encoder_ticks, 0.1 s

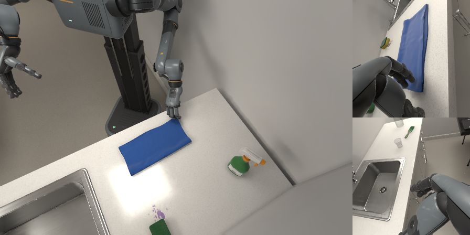R joints 45 62 -26 133 -123 90 -44, 476 -66 1264, 33 69 -65, 61 -68 -41, 96, tips 17 -13 122, 29 106 124, 6 107 125, -18 107 121. L joints -60 18 6 136 9 -39 -9, 245 432 958, 2 33 -94, -100 6 0, 53, tips 17 -12 124, 27 -81 125, 6 -82 124, -16 -81 121. Torso joints 836. Camera 781 560 1890, -47 -11 -88, -28 96 3
2556,2755,1752,3559,646,3075,1547,96,17,-13,122,29,106,124,6,107,125,-18,107,121,1367,2256,2113,3599,2151,1609,1944,53,17,-12,124,27,-81,125,6,-82,124,-16,-81,121,836

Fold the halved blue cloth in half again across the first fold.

2556,2755,1751,3558,645,3075,1546,96,17,-13,122,29,106,124,6,107,125,-18,107,121,1382,2291,2124,3652,2169,1547,1960,53,17,-12,123,26,-81,125,6,-82,124,-16,-82,121,836
